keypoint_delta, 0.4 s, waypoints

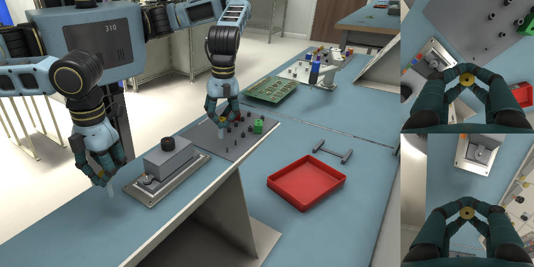R -207 377 443, 0 100 0, 93 0 -37, 0, tips 19 -3 130, 19 4 130, -19 7 130, -19 -6 131. L 51 387 679, -1 100 0, 98 1 19, 0, tips 19 5 131, 19 -7 131, -19 -6 131, -19 6 131. Base. Camera 508, -1 53 85, 100 2 0

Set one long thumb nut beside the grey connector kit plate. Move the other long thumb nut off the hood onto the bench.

R464544455500500503498500499t500505498i500491495m500492496r500509496 L519531504502499499502500505t500493497i500511495m500509496r500491496 B500500500
